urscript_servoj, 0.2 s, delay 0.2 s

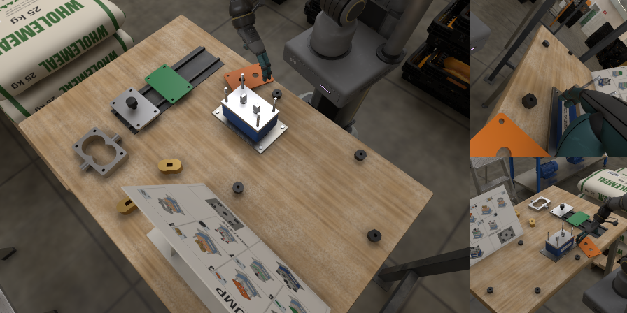R joints 6 4 -21 123 41 71 -125, 357 -32 924, 1 2 -100, 20 98 2, 81, tips 13 -31 90, 18 110 90, 3 110 91. Torso joints 488. Base. Camera 781 448 1603, -25 -36 -90, -79 61 -2
servoj([0.0998, 0.0703, -0.3691, 2.1424, 0.7112, 1.2363, -2.1904])
rq_move(0)
set_thumb([0.013, -0.031, 0.090])
set_index([0.018, 0.110, 0.090])
set_middle([0.003, 0.110, 0.091])
set_torso([0.488])
set_base([0.000, 0.000, 0.0000])

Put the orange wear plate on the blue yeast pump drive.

servoj([0.1315, 0.1924, -0.3759, 2.1268, 0.7604, 1.2023, -2.3111])
set_thumb([0.013, -0.022, 0.097])
set_index([0.018, 0.103, 0.095])
set_middle([0.003, 0.105, 0.095])
